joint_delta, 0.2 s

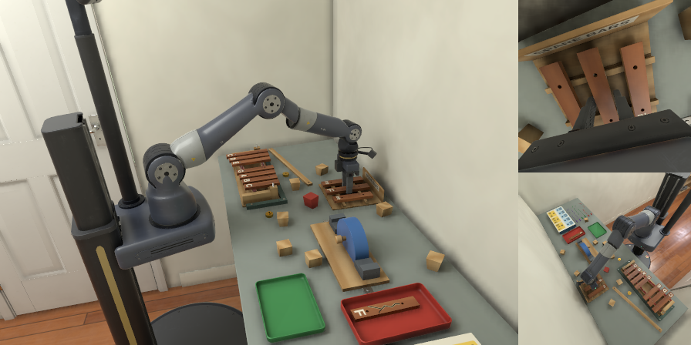R joints 2 73 41 0 67 14, 692 -25 30, -1 -1 -100, -27 -96 1, 35. Torso joints 525. Base. Camera -17 -1040 737, 30 84 -45, 92 -38 -9

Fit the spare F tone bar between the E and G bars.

R500500500500500500486 B500500500
